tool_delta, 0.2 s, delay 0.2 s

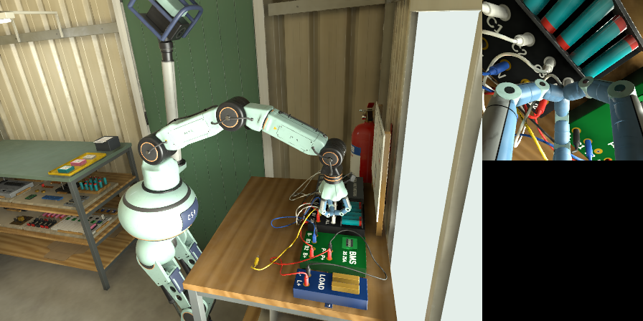R 265 645 972, 5 99 13, 0 13 -99, 0, tips 0 -7 132, 10 4 131, -6 2 133. Base. Camera 711, -4 39 92, 100 9 0

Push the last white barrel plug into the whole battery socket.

R500500494500499500527t500486500i509507502m488509500 B500500500
